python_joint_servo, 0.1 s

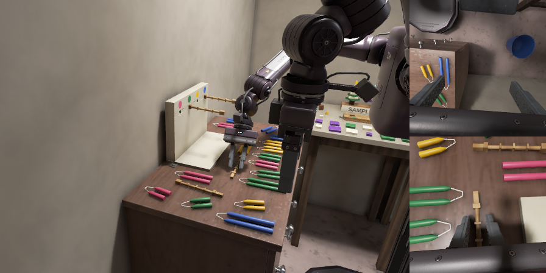R joints 96 10 -124 80 -25 22 -102, 513 105 24, -4 55 -84, 100 7 0, 26. L joints 157 -5 118 119 35 48 148, 321 488 258, 0 0 -100, 0 100 0, 110. Torso joints 735. Base. Camera 301 953 501, 33 -86 -40, -93 -37 3
right.servo_j([1.681, 0.168, -2.173, 1.394, -0.430, 0.381, -1.785])
right.gripper.move(0.026)
left.servo_j([2.736, -0.080, 2.052, 2.069, 0.619, 0.844, 2.584])
left.gripper.move(0.110)
torso.move(0.735)
base.move(0.000, 0.000, 0.000)

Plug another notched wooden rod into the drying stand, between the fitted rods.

right.servo_j([1.666, 0.163, -2.179, 1.383, -0.423, 0.374, -1.792])
left.servo_j([2.736, -0.080, 2.051, 2.070, 0.619, 0.844, 2.583])
